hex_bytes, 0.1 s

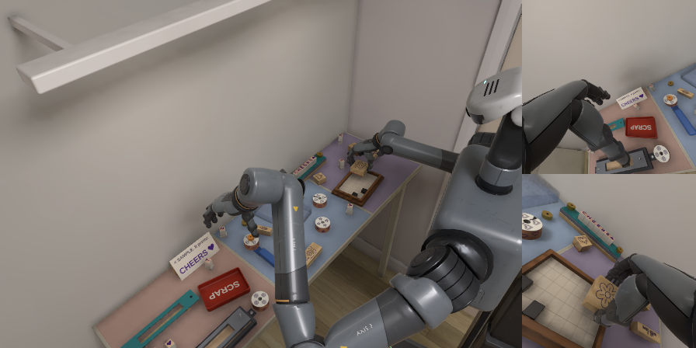R 327 1010 1180, 0 100 1, -79 -1 62, 55, tips 17 9 124, 27 80 124, 6 80 125, -14 43 56. L -122 715 635, 0 100 0, 84 0 -54, 96, tips 17 13 122, 29 -106 123, 6 -107 125, -18 -107 121. Base. Camera 1077, -5 66 75, 100 8 0

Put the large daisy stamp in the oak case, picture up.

7F87FD7FA800800800955800800800800800800800800800800800800800800800800800800000800800800800800800800800800800800800800800800
